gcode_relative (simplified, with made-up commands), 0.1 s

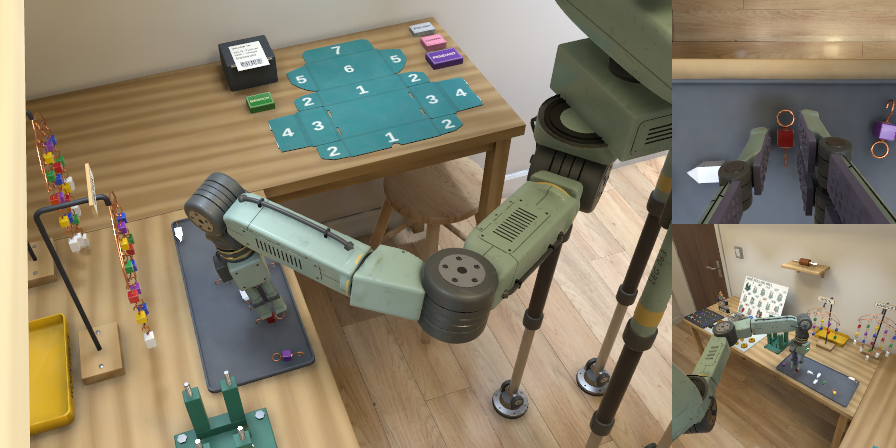R 731 -47 57, -20 0 -98, 0 100 0, 19. Base. Camera 813 715 983, -19 -68 -71, -95 30 -4

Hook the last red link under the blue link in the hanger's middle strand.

G91 G1 X0.0 Y0.0 Z-2.1
